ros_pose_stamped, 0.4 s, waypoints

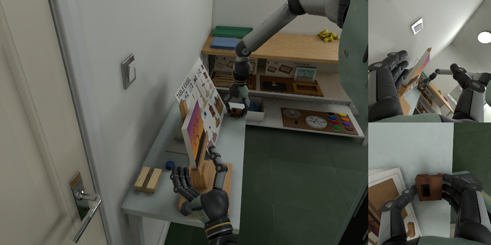R 378 -536 24, 1 -1 -100, -100 9 -1, 50, tips 0 -34 145, 23 33 147, 0 34 147, -23 33 147. L 477 167 267, 44 -80 41, -71 -3 70, 90, tips 0 55 145, 23 -53 147, 0 -53 147, -23 -52 147. Base. Camera 409 691 727, 16 -83 -54, -98 -19 0
right_pose: {position: {x: 0.3778, y: -0.5362, z: 0.0236}, orientation: {x: -0.676, y: 0.737, z: -0.004, w: 0.001}}
right_gripper: {position: 0.0501}
right_thumb: {thumb_x: 0.0000, thumb_y: -0.0342, thumb_z: 0.1451}
right_index: {index_x: 0.0230, index_y: 0.0333, index_z: 0.1466}
right_middle: {middle_x: 0.0000, middle_y: 0.0337, middle_z: 0.1466}
right_ring: {ring_x: -0.0230, ring_y: 0.0330, ring_z: 0.1468}
left_pose: {position: {x: 0.4769, y: 0.1669, z: 0.2666}, orientation: {x: 0.540, y: -0.053, z: 0.474, w: 0.694}}
left_gripper: {position: 0.0899}
left_thumb: {thumb_x: 0.0000, thumb_y: 0.0545, thumb_z: 0.1452}
left_index: {index_x: 0.0230, index_y: -0.0529, index_z: 0.1467}
left_middle: {middle_x: 0.0000, middle_y: -0.0531, middle_z: 0.1469}
left_ring: {ring_x: -0.0230, ring_y: -0.0521, ring_z: 0.1470}
base: {forward: 0.0000, left: 0.0000, turn_left: 0.000}

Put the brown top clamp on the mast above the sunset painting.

right_gripper: {position: 0.0323}
right_thumb: {thumb_x: 0.0000, thumb_y: -0.0191, thumb_z: 0.1421}
right_index: {index_x: 0.0230, index_y: 0.0262, index_z: 0.1456}
right_middle: {middle_x: 0.0000, middle_y: 0.0273, middle_z: 0.1456}
right_ring: {ring_x: -0.0230, ring_y: 0.0257, ring_z: 0.1458}
left_pose: {position: {x: 0.4768, y: 0.1667, z: 0.2667}, orientation: {x: 0.540, y: -0.053, z: 0.474, w: 0.694}}
left_gripper: {position: 0.0905}
left_thumb: {thumb_x: 0.0000, thumb_y: 0.0549, thumb_z: 0.1452}
left_index: {index_x: 0.0230, index_y: -0.0533, index_z: 0.1467}
left_middle: {middle_x: 0.0000, middle_y: -0.0534, middle_z: 0.1469}
left_ring: {ring_x: -0.0230, ring_y: -0.0525, ring_z: 0.1470}
base: {forward: -0.0001, left: -0.0001, turn_left: 0.000}
